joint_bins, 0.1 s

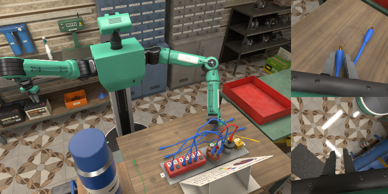R joints 136 45 78 126 76 54 40, -38 -618 239, 1 0 -100, 50 87 1, 17. L joints 79 60 -123 83 65 -87 -25, 466 618 16, -35 62 -71, 87 49 0, 21. Torso joints 705. Base. Camera 1214 -220 1128, -72 25 -65, 35 93 -3

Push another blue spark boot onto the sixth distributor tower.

128 128 128 128 128 128 128 40 128 128 128 128 129 128 127 1 128 128 128 128
